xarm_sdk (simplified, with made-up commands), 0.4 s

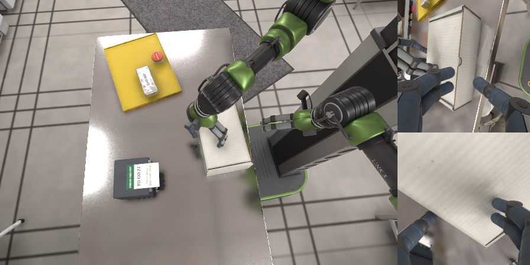R 398 13 81, -11 30 -95, -82 51 26, 77, tips 0 -47 145, 12 47 146, -12 46 146. L 205 28 130, 66 -24 -71, -74 -2 -67, 26, tips 0 22 145, 12 -21 147, -12 -21 147. Base. Camera 472 235 764, -7 -34 -94, -98 18 1
right.set_servo_cartesian([397.8, 12.7, 81.3, 164.6, 11.0, -124.6])
right.set_gripper_position(517)
right.move_thumb(0.0, -47.4, 145.3)
right.move_index(11.5, 46.9, 146.3)
right.move_middle(-11.5, 45.9, 146.4)
left.set_servo_cartesian([205.2, 27.5, 130.4, -136.7, -10.9, -98.7])
left.set_gripper_position(172)
left.move_thumb(0.0, 21.7, 145.2)
left.move_index(11.5, -20.8, 146.8)
left.move_middle(-11.5, -21.1, 146.7)
base.move(0.0, 0.0, 0.0)

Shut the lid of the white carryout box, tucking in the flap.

right.set_servo_cartesian([401.8, 12.1, 96.1, 165.2, 11.1, -125.1])
right.set_gripper_position(440)
right.move_thumb(0.0, -39.4, 145.3)
right.move_index(11.5, 37.1, 146.5)
right.move_middle(-11.5, 37.4, 146.4)
left.set_servo_cartesian([224.0, 47.9, 133.5, -135.0, -8.8, -98.2])
left.move_thumb(0.0, 20.9, 145.4)
left.move_index(11.5, -21.5, 146.0)
left.move_middle(-11.5, -21.5, 147.3)
base.move(0.0, 0.1, 0.0)
